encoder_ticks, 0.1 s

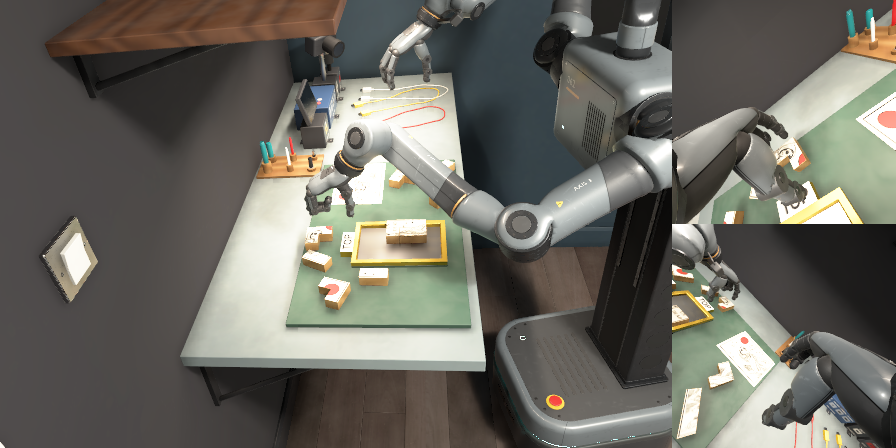R joints 41 147 -23 144 120 -41 38, 431 -301 252, -1 0 -100, 100 0 -1, 73, tips 17 2 124, 28 91 125, 6 92 125, -17 92 121. L joints 61 21 -46 83 34 -80 45, 679 -28 88, -1 -1 -100, -97 24 1, 48, tips 17 -2 124, 28 -90 125, 6 -43 74, -13 -40 67. Torso joints 563. Camera 701 1010 827, -2 -80 -60, -99 12 -12
2517,3715,1792,3685,3413,1577,2486,73,17,2,124,28,91,125,6,92,125,-17,92,121,2736,2283,1523,2992,2434,1137,2556,48,17,-2,124,28,-90,125,6,-43,74,-13,-40,67,563

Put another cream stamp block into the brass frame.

2517,3715,1793,3685,3413,1576,2486,73,17,2,124,28,91,125,6,92,125,-17,91,121,2772,2223,1502,2874,2371,1138,2667,49,17,-2,124,28,-91,125,6,-43,75,-13,-40,67,563
